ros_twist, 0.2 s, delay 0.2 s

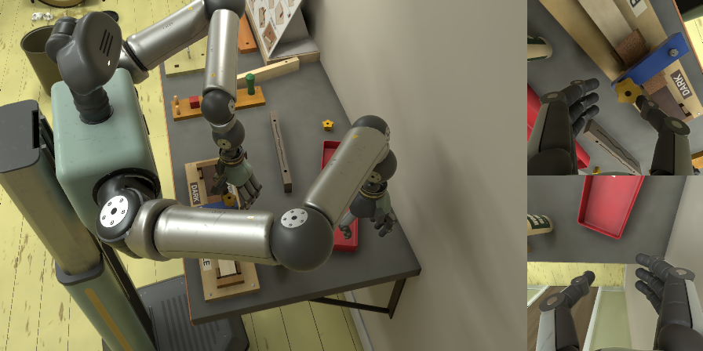R 562 -267 161, -1 1 -100, 100 -1 -1, 60, tips 0 -39 145, 23 38 147, 0 38 147, -23 38 147. L 316 -26 108, 0 -1 -100, -64 77 0, 54, tips 0 40 146, 23 -31 146, 0 -32 147, -23 -31 146. Base. Camera 175 -828 1132, 17 63 -76, 95 -31 -5

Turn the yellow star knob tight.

right_twist: {linear: {x: -0.006, y: -0.003, z: 0.002}, angular: {x: 0.00, y: 0.00, z: 0.00}}
right_gripper: {position: 0.060}
right_thumb: {thumb_x: 0.000, thumb_y: 0.000, thumb_z: 0.000}
right_index: {index_x: 0.000, index_y: 0.000, index_z: 0.000}
right_middle: {middle_x: 0.000, middle_y: 0.000, middle_z: 0.000}
right_ring: {ring_x: 0.000, ring_y: 0.000, ring_z: 0.000}
left_twist: {linear: {x: 0.019, y: -0.075, z: -0.001}, angular: {x: 0.00, y: 0.00, z: 0.00}}
left_gripper: {position: 0.047}
left_thumb: {thumb_x: 0.000, thumb_y: -0.019, thumb_z: -0.004}
left_index: {index_x: 0.000, index_y: 0.000, index_z: 0.000}
left_middle: {middle_x: 0.000, middle_y: 0.000, middle_z: 0.000}
left_ring: {ring_x: 0.000, ring_y: 0.000, ring_z: 0.000}
cmd_vel: {linear: {x: 0.001, y: -0.002}, angular: {z: 0.00}}
